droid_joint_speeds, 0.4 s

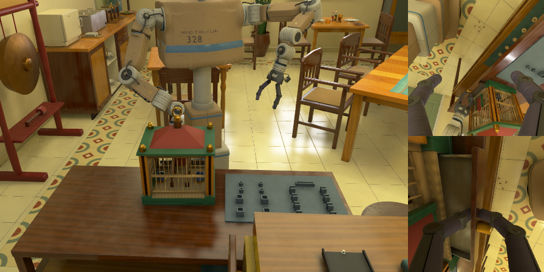R joints 33 26 -58 76 -44 -55 -67, 431 -237 30, 34 -5 -94, -89 30 -34, 3, tips 0 -10 145, 0 10 146. L joints 104 42 -122 111 -43 5 -9, 385 197 247, 9 -37 -93, 97 24 0, 104, tips 0 61 146, 0 -60 147. Torso joints 732. Base. Camera 1728 -498 854, -85 25 -47, 29 96 -1

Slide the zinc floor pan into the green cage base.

[0.01, -0.01, 0.02, -0.02, -0.03, 0.00, 0.00, 0.90, 0.000, -0.033, 0.007, 0.000, 0.043, 0.011, 0.00, 0.00, 0.00, 0.00, 0.00, 0.00, 0.00, 0.17, 0.000, 0.000, 0.000, 0.000, 0.000, 0.000, 0.000, 0.000, 0.000, 0.000]
